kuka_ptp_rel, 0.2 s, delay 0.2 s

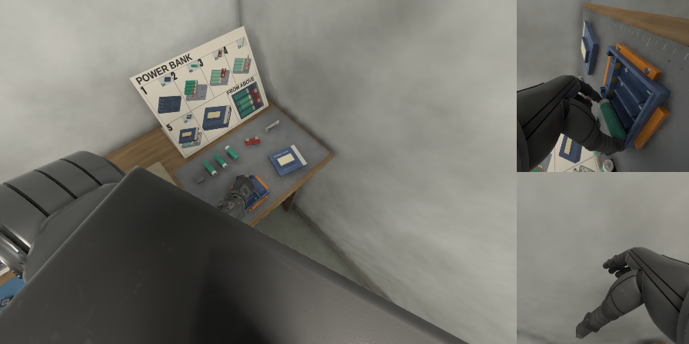R joints -23 141 60 124 -114 51 -7, 495 -47 637, 57 77 -27, 78 -62 -13, 81, tips 13 -10 103, 18 89 104, 3 90 105, -11 90 102, -24 88 86. L joints -25 32 -36 124 -43 -67 23, 314 215 28, 24 60 -76, -93 37 0, 40, tips 13 -3 105, 13 -75 106, 5 -38 53, -8 -36 47, -18 -35 43. Torso joints 868. Base. Head 28 63. Camera 108 30 666, 40 21 -89, 47 -88 0

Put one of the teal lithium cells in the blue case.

L: GRIP(46.4)
L: SET_thumb({thumb_x -0.7, thumb_y 4.3, thumb_z -0.2})
L: SET_index({index_x -0.2, index_y -5.1, index_z -0.1})
